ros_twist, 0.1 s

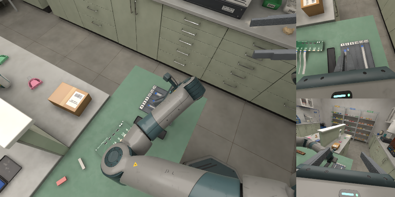R 502 76 490, 47 84 -29, 87 -48 2, 128. L 543 349 115, 34 34 -88, 70 -71 -1, 8. Camera 216 501 816, 45 -15 -88, -27 -96 3

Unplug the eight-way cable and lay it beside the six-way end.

right_twist: {linear: {x: 0.000, y: 0.000, z: 0.000}, angular: {x: 0.00, y: 0.00, z: 0.00}}
right_gripper: {position: 0.128}
left_twist: {linear: {x: 0.067, y: -0.050, z: -0.091}, angular: {x: 0.00, y: 0.00, z: 0.00}}
left_gripper: {position: 0.006}
